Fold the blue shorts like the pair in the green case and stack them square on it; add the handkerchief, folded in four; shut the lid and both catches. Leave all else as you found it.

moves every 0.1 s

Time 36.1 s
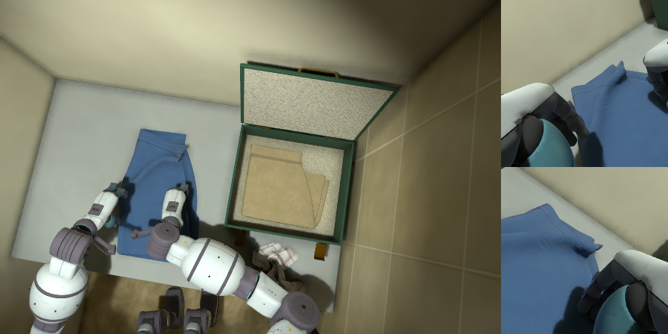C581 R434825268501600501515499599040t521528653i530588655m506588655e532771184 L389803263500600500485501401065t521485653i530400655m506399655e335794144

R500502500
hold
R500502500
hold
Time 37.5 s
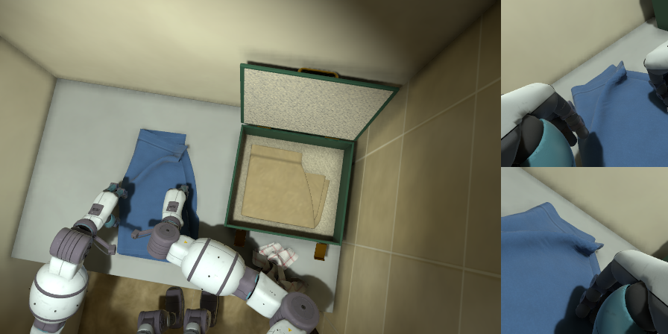C581 R434826268501600501515499599025t521535653i530579655m506581655e532771184 L389803263500600500485501401065t521485653i530400655m506399655e335794144

Rt500504500i500493500m500494500
Rt500505500i500493500m500494500
Rt500505500i500493500m500494500
Rt500505500i500493500m500494500
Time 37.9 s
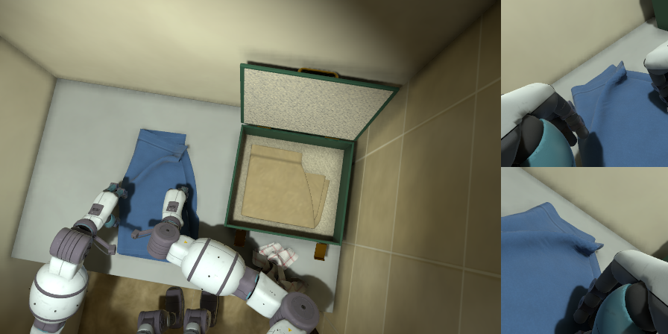C581 R434826268501600501515499599011t522541654i530570655m506574655e532771184 L389803263500600500485501401065t521485653i530400655m506399655e335794144

Rt500505500i500493500m500494500
Rt500505500i500492499m500494500
Rt500505500i500493499m500494500
R500501500t500506500m500494500
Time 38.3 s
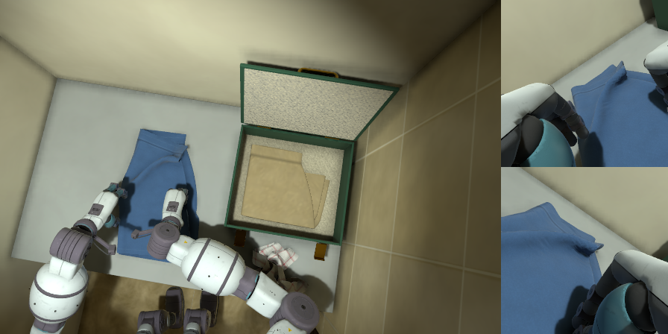C581 R434826268501600501515499599000t522546654i530562655m506566655e532771184 L389803263500600500485501401065t521485653i530400655m506399655e335794144

Rt500506499m500494499
R500502500t500507499m500495499
Rt500508499
hold
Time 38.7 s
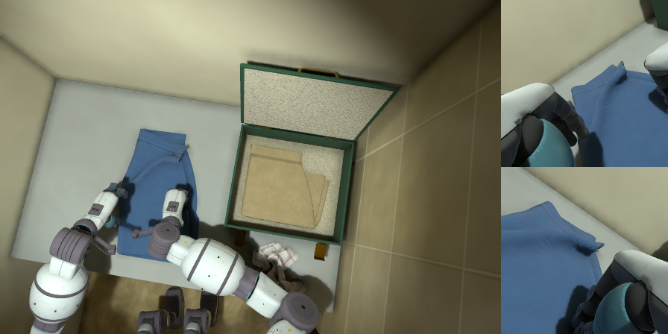C581 R434826268501600501515499599000t521549654i530562655m506561654e532771183 L389803263500600500485501401065t521485653i530400655m506399655e335794144

Rt501507498i500496499
Rt502516494i499489496m501496498
Rt503526489i498482492m501492496
Rt504533485i498477489m501490494
Ri500476489
